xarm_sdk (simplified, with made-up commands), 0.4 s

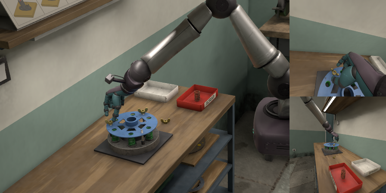R 676 78 967, 21 24 -95, 74 -68 0, 23, tips 15 21 125, 15 74 126, 7 44 68, -10 41 62, -21 40 55. Camera 80 1542 1815, 27 -85 -44, -96 -26 -8
arm.set_servo_cartesian([676.1, 78.4, 966.9, -179.8, -18.7, 47.3])
arm.set_gripper_position(202)
arm.move_thumb(15.3, 21.4, 124.6)
arm.move_index(15.4, 74.5, 125.7)
arm.move_middle(6.7, 43.9, 67.8)
arm.move_ring(-9.9, 41.2, 61.5)
arm.move_little(-21.4, 40.3, 55.3)

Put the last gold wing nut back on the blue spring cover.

arm.set_servo_cartesian([620.1, 11.8, 978.6, -179.9, -18.0, 38.3])
arm.set_gripper_position(257)
arm.move_thumb(14.8, 17.0, 124.5)
arm.move_index(14.9, 77.0, 125.7)
arm.move_middle(5.8, 43.9, 73.6)
arm.move_ring(-9.9, 41.3, 64.1)
arm.move_little(-21.4, 40.3, 57.1)
